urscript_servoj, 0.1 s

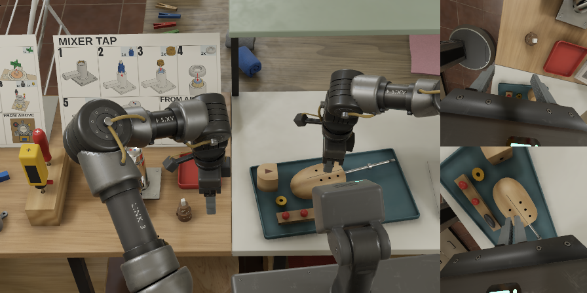R joints 112 10 -118 86 -64 22 -92, 580 -105 94, 3 5 -100, 98 -21 2, 6. L joints 124 23 -121 111 -64 23 80, 495 184 139, 0 0 -100, 100 -9 0, 76. Torso joints 709. Base. Camera -462 226 1409, 65 -5 -76, -10 -99 -3
servoj([1.9550, 0.1812, -2.0620, 1.5000, -1.1184, 0.3861, -1.5992]) # right
rq_move(241) # right
servoj([2.1562, 0.3995, -2.1032, 1.9329, -1.1217, 0.4048, 1.3920]) # left
rq_move(78) # left
set_torso([0.709])
set_base([0.000, 0.000, 0.0000])

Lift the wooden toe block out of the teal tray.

servoj([1.9508, 0.1523, -2.1328, 1.4341, -1.0891, 0.4365, -1.8551]) # right
rq_move(162) # right
servoj([2.1556, 0.3972, -2.1034, 1.9301, -1.1221, 0.4062, 1.3914]) # left
set_base([0.000, 0.000, -0.0001])
